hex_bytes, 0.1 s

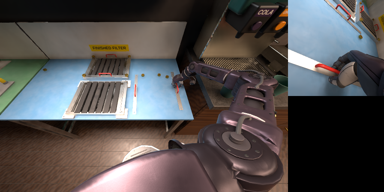R 245 552 456, 26 97 0, -92 24 31, 13, tips 13 26 104, 20 52 106, 5 51 106, -8 34 55, -18 33 50. Base. Head -20 56. Camera 574, 0 83 56, 100 0 0

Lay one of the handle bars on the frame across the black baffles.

800800800800800800F3E8008008008007EF7F38007EF7F2800800800800800800800800800800800
